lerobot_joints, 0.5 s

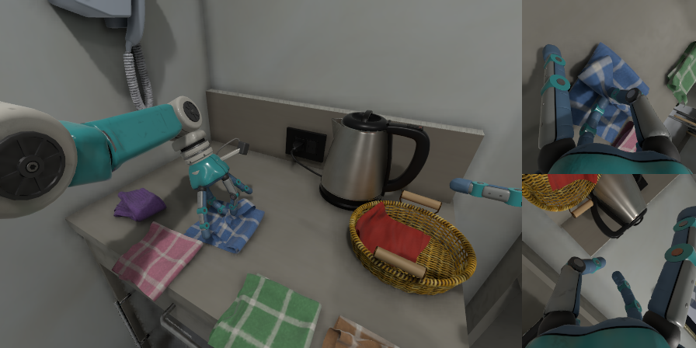R joints 4 34 -29 124 -10 -42 42, 484 -206 349, 93 26 -26, 24 8 97, 18, tips 0 -16 123, 96 0 109, 0 16 123, -96 0 108. L joints 45 10 9 39 35 -90 76, 535 212 162, -10 -49 -87, -15 -85 50, 1, tips 0 6 123, 82 0 119, 0 -8 123, -80 0 120. Torso joints 521. Base. Head 17 32. Camera 162 27 507, 81 25 -52, 30 -95 0
{"right_j1.pos": 4.2, "right_j2.pos": 34.2, "right_j3.pos": -28.9, "right_j4.pos": 124.3, "right_j5.pos": -10.1, "right_j6.pos": -41.9, "right_j7.pos": 42.2, "right_grip.pos": 14, "right_thumb_x.pos": 0.0, "right_thumb_y.pos": -15.5, "right_thumb_z.pos": 123.0, "right_index_x.pos": 95.9, "right_index_y.pos": 0.0, "right_index_z.pos": 108.5, "right_middle_x.pos": 0.0, "right_middle_y.pos": 15.5, "right_middle_z.pos": 122.7, "right_ring_x.pos": -96.4, "right_ring_y.pos": 0.0, "right_ring_z.pos": 108.4, "left_j1.pos": 44.8, "left_j2.pos": 9.6, "left_j3.pos": 9.0, "left_j4.pos": 39.2, "left_j5.pos": 34.7, "left_j6.pos": -90.4, "left_j7.pos": 76.5, "left_grip.pos": 1, "left_thumb_x.pos": 0.0, "left_thumb_y.pos": 6.2, "left_thumb_z.pos": 122.6, "left_index_x.pos": 81.9, "left_index_y.pos": 0.0, "left_index_z.pos": 119.5, "left_middle_x.pos": 0.0, "left_middle_y.pos": -7.8, "left_middle_z.pos": 122.5, "left_ring_x.pos": -80.2, "left_ring_y.pos": 0.0, "left_ring_z.pos": 119.5, "t1.pos": 520.6, "forward.pos": 0.0, "left.pos": 0.0, "turn_left.pos": 0.0, "pan.pos": 17.3, "tilt.pos": 31.5}

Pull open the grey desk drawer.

{"right_j1.pos": 4.2, "right_j2.pos": 34.2, "right_j3.pos": -28.9, "right_j4.pos": 124.3, "right_j5.pos": -10.1, "right_j6.pos": -41.9, "right_j7.pos": 42.2, "right_grip.pos": 14, "right_thumb_x.pos": 0.0, "right_thumb_y.pos": -15.4, "right_thumb_z.pos": 122.9, "right_index_x.pos": 96.0, "right_index_y.pos": 0.0, "right_index_z.pos": 108.4, "right_middle_x.pos": 0.0, "right_middle_y.pos": 15.4, "right_middle_z.pos": 122.7, "right_ring_x.pos": -95.6, "right_ring_y.pos": 0.0, "right_ring_z.pos": 109.2, "left_j1.pos": 44.8, "left_j2.pos": 9.6, "left_j3.pos": 9.0, "left_j4.pos": 39.1, "left_j5.pos": 34.7, "left_j6.pos": -90.4, "left_j7.pos": 76.4, "left_grip.pos": 14, "left_thumb_x.pos": 0.0, "left_thumb_y.pos": 16.2, "left_thumb_z.pos": 123.6, "left_index_x.pos": 93.0, "left_index_y.pos": 0.0, "left_index_z.pos": 111.0, "left_middle_x.pos": 0.0, "left_middle_y.pos": -16.2, "left_middle_z.pos": 122.5, "left_ring_x.pos": -96.3, "left_ring_y.pos": 0.0, "left_ring_z.pos": 108.0, "t1.pos": 520.6, "forward.pos": 0.0, "left.pos": 0.0, "turn_left.pos": 0.0, "pan.pos": 17.3, "tilt.pos": 31.5}
